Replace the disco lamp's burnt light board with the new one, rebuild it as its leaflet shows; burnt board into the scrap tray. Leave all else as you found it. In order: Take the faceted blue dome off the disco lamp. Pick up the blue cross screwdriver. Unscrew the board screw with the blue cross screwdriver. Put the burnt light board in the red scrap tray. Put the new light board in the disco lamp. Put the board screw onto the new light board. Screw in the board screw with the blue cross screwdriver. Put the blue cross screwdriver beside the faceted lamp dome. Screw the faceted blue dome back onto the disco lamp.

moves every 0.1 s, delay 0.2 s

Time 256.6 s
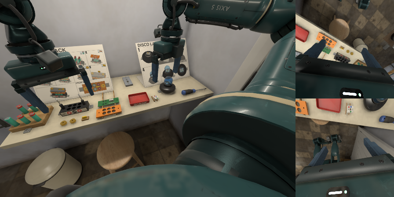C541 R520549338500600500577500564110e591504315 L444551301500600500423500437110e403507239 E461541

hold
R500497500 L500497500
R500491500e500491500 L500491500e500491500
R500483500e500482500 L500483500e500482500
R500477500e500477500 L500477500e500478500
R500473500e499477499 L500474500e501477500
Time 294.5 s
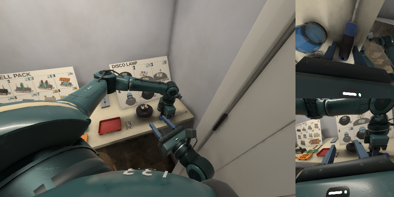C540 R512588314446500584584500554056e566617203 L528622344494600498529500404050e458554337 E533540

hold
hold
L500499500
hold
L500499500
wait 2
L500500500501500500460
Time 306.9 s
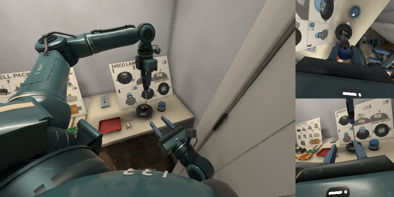C540 R512588314446500584584500554050e566617203 L500567356500600500559500419033e430523331 E533540

L499505500500453501500e497496498
L499505499500452500500e498498499
L499505499500452500500e499498499
L500505500499452501500
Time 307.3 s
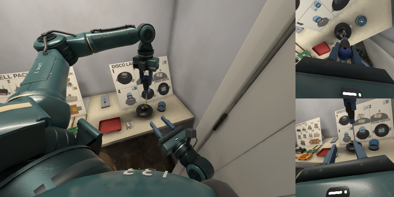C540 R512588314446500584584500554050e566617203 L500567356500600500595500468033e430522331 E533540

L500504500499453501500
L500504499499453500500
L500504499499456500500e499497499
L501504499499473500500
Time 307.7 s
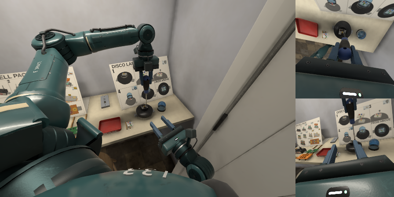C540 R512588314446500584584500554050e566617203 L500567355500600500592500539033e430521330 E533540

L501504499499490500500
hold
hold
L500504500499477500500
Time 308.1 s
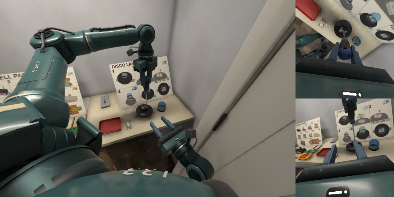C540 R512589314446500584584500554050e566617203 L500567355500600501568500573033e430520330 E533540

L500503501499453500500
L500503501499445500500e498497498
L500503501499443500500
L500503500500443500500
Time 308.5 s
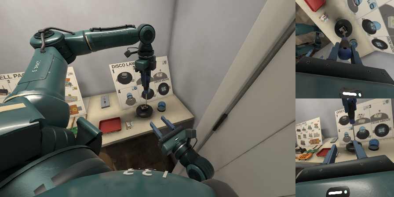C540 R512589314446500584584500554050e566617203 L500567355500600500540500592033e430520330 E533540

L500503500500444500500e498496498
L500503501500444499500
L501503501500443500500e500494498
L501503501500443500500
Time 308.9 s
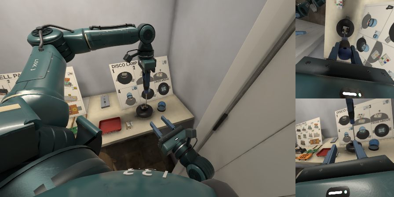C540 R512588314446500584584500554050e566617203 L500567355500600500457500590033e430518329 E533540

L501503501500444500500
L500503501500444499500e499496498
L500503501501444499500
L501503501501443500500
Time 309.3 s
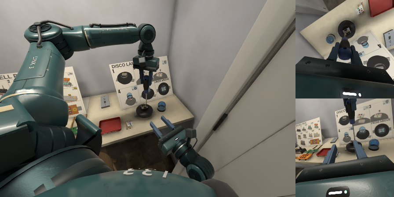C540 R512588314446500584584500554050e566617203 L501567356499600500404499527033e430516329 E533540

L501503501500443500500e501496499
L500503501500443500500
L500503501501443500500e500493497
L500503501501444500500
